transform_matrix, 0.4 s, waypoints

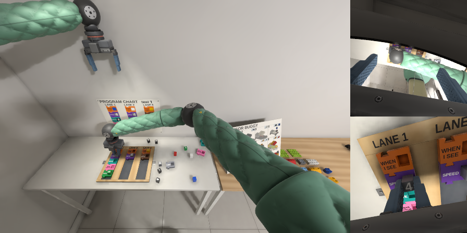R 614 409 48, -9 9 -99, 0 -100 -9, 19. L 756 351 575, 0 0 -100, 0 -100 0, 110. Camera 151 8 760, 77 0 -63, 0 -100 1
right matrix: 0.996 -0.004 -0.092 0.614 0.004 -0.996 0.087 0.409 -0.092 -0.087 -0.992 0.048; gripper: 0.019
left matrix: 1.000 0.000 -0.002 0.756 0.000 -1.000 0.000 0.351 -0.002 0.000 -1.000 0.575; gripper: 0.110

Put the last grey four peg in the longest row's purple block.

right matrix: 1.000 -0.001 -0.011 0.613 0.000 -1.000 0.012 0.412 -0.011 -0.012 -1.000 0.039; gripper: 0.000
left matrix: 1.000 0.000 -0.001 0.755 0.000 -1.000 0.000 0.352 -0.001 0.000 -1.000 0.575
